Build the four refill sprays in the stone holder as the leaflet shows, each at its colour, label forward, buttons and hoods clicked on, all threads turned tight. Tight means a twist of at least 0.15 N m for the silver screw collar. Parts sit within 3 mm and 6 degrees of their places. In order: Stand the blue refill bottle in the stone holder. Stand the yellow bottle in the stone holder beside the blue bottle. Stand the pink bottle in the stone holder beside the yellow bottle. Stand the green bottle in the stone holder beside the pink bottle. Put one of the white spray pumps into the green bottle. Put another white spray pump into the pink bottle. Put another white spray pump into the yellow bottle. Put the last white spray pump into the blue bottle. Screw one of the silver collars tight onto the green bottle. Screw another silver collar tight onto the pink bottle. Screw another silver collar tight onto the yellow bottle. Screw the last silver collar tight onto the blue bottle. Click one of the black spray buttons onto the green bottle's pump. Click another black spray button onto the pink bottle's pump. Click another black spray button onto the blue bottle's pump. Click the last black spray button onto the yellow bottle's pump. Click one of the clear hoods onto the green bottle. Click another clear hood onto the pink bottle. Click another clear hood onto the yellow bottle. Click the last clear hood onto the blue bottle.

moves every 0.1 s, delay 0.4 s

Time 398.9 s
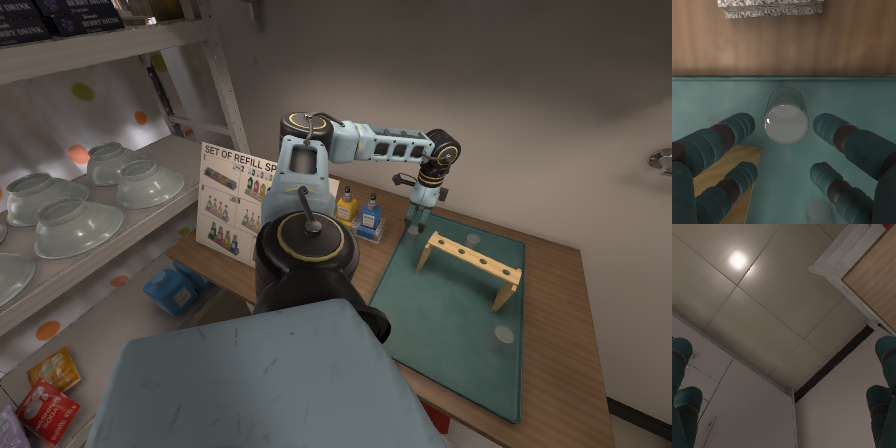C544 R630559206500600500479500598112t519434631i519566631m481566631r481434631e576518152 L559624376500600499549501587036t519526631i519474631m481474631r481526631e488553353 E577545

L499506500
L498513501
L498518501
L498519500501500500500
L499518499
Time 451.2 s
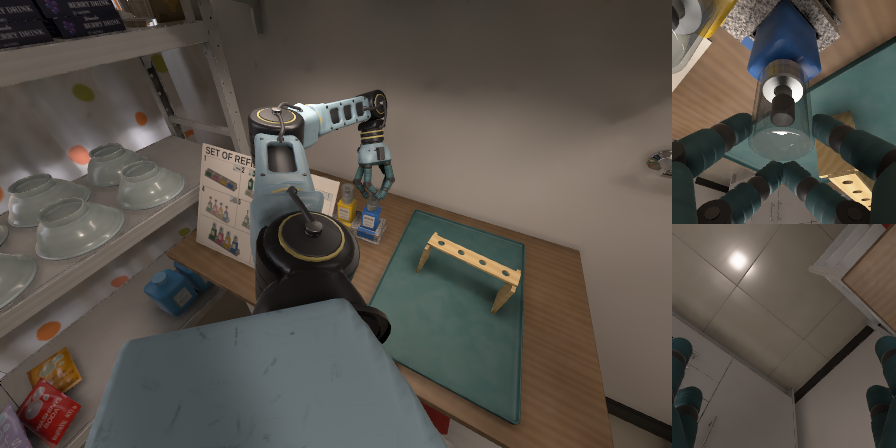C544 R630560206500600500479500598112t519434631i519566631m481566631r481434631e577519152 L530607387513588455595502533032t519523630i519475631m481495631r481505631e476550351 E577545

L500507499
L500506499500500500500
hold
hold
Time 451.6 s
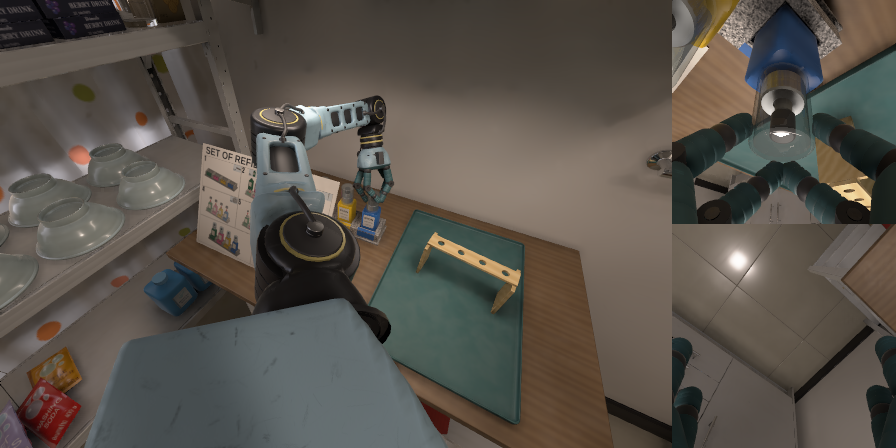C544 R630560206500600500479500598112t519434631i519566631m481566631r481434631e577519152 L530610387513589455594502533032t519523630i519475631m481495631r481505631e476550352 E577545

hold
L500500501500500500500
hold
L499501500
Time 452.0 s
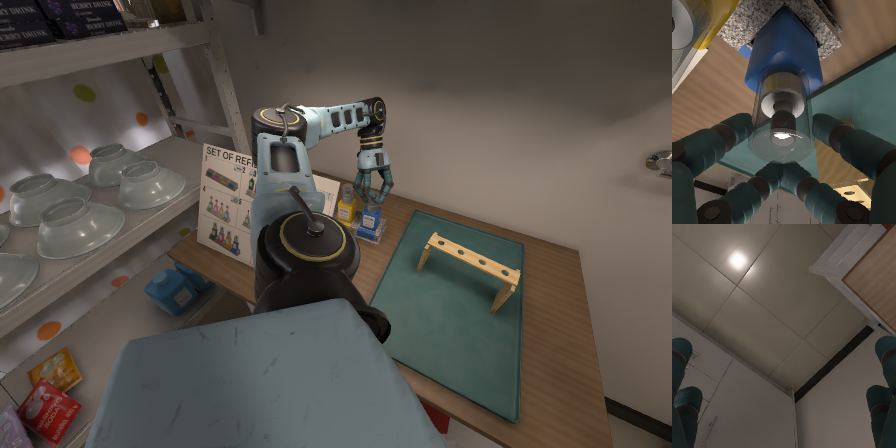C544 R630560206500600500479500598112t519434631i519566631m481566631r481434631e577519153 L531610388514589456594502533032t519523630i519475631m481495631r481505631e477550352 E577545

hold
hold
L499499499500500500500
Lm500528482
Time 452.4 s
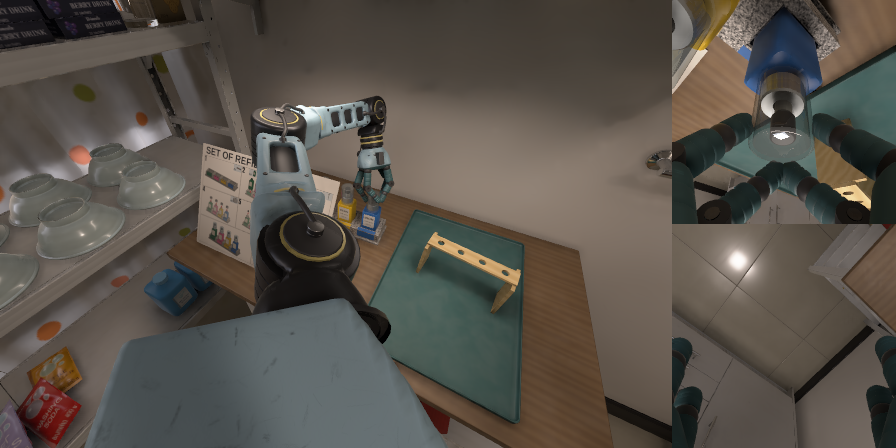C544 R630560206500600500479500598112t519434631i519566631m481566631r481434631e577519153 L530610388514589457594502533032t519523630i519475631m481495631r481505631e476550352 E577545

Lm500527482r500473482
Lr500474481
L499499499m500526481
Lm500525481r500475481
Lr500476482
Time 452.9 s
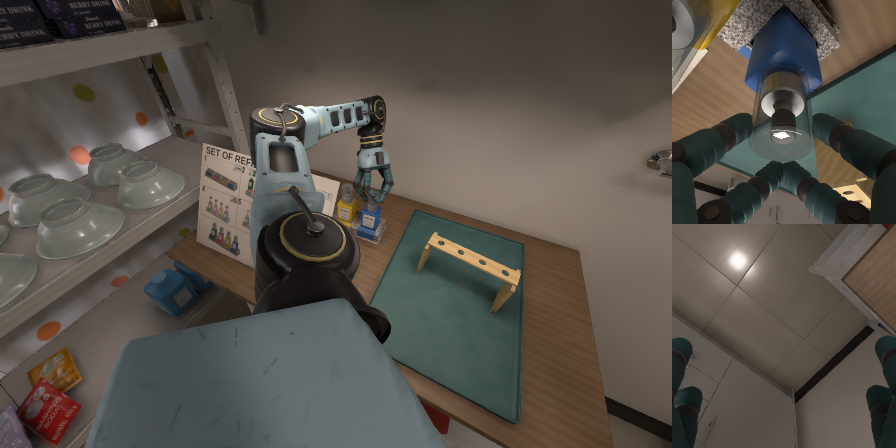C544 R630560206500600500479500598112t519434631i519566631m481566631r481434631e577519152 L530610387514589457594502533032t519523630i519475631m481495631r481505631e476550351 E577545

Lt499482494m500524483
Lt499484494i500527489m500520485r500480485
Lt500493498i500513497m500506495r500494495
Lt501500500i500499500m500493501r500507501
Lt501503500i500497500m500490501r500509501
Lt500504500i500496500m500489501r500511501
Lt500514500i500488500m500476501r500524501
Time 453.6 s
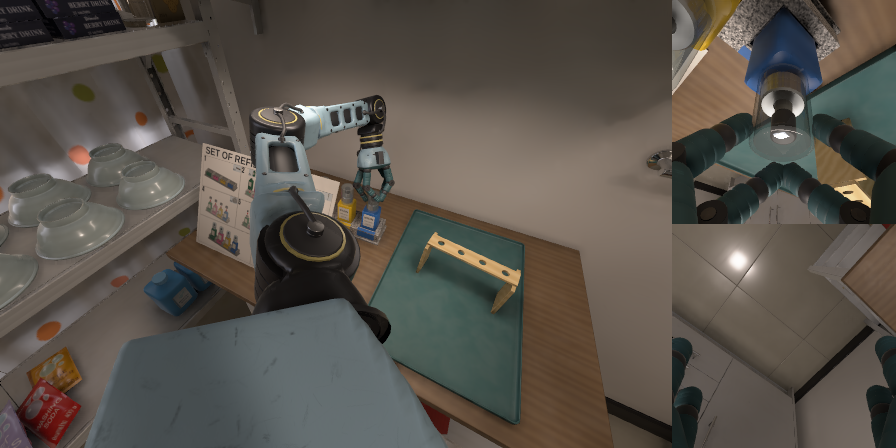C544 R630560206500600500479500598112t519434631i519566631m481566631r481434631e577519152 L530610387514589456594502533032t518523630i519475631m481495629r481505629e476550351 E577545

Lt500519500i500481500m500470501r500531501
Lt500512500i500485500m500475501r500526501
Lt500503500i500494500m500485500r500515500
Li500503500m500495500
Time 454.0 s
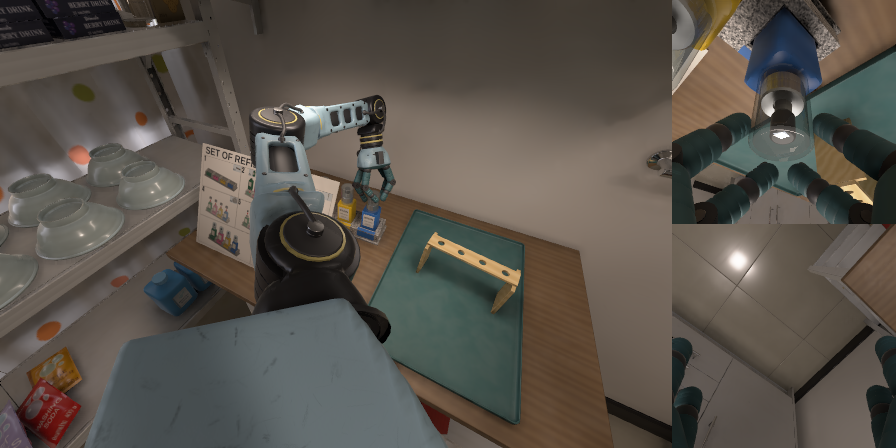C544 R630560206500600500479500598112t519434631i519566631m481566631r481434631e577519152 L530610387514589456594502533038t519526630i519472631m481487630r481512630e476550351 E577545

Lr500501500
L499494498499500500500
L500487498m500501500r500499500
L500473496500500500500
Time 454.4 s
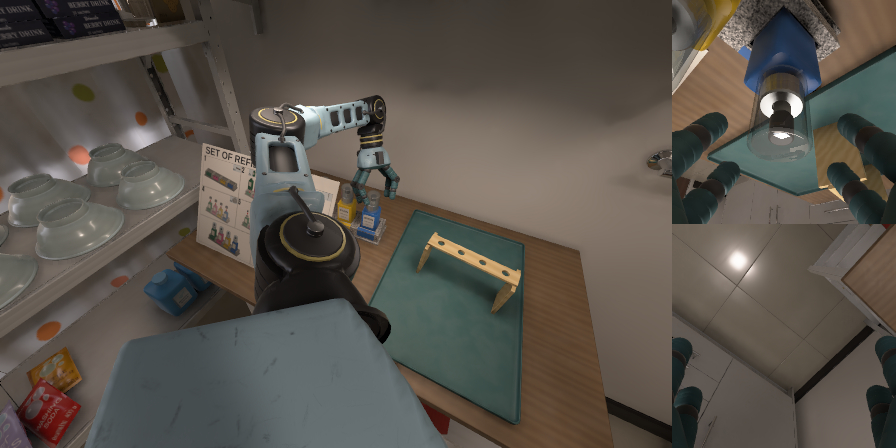C544 R630560206500600500479500598112t519434631i519566631m481566631r481434631e577519152 L530610387514589456594502533068t519541631i519456631m481460631r481540631e476550351 E577545

L501460494502500500500
L505454483506500502500m500501500
L511455470511500504500m500502500r500499500
L517464456517500506500
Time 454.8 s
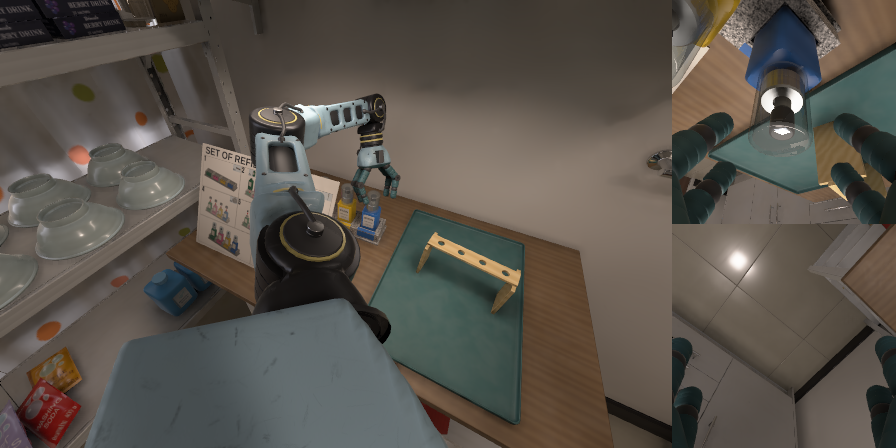C544 R630560206500600500479500598112t519434631i519566631m481566631r481434631e577519152 L530608387513589456594502533062t519539631i519460631m481459631r481541631e476550351 E577545

L520476447521501507500m500501500
L521487444522501507500e488498495
L521495445521500506500e498500499
L518499454517500505500
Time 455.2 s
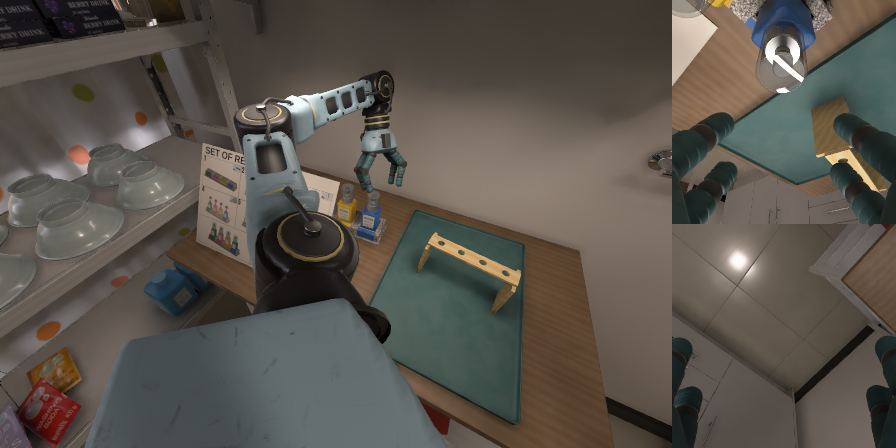C544 R630560206500600500479500598112t519434631i519566631m481566631r481434631e577519152 L532594383512592462594502533062t519539631i519461631m481460631r481540631e471548349 E577545

L513501465513500504500
L507500478
L503500488503500501500
hold
